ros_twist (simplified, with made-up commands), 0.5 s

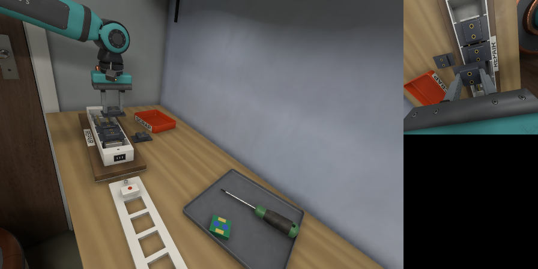R 582 216 125, 0 0 -100, -98 -20 0, 39. Camera 584 -435 389, 43 78 -45, 90 -39 19

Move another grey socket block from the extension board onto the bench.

twist: {linear: {x: 0.166, y: -0.084, z: -0.077}, angular: {x: 0.00, y: 0.00, z: 0.00}}
gripper: {position: 0.033}
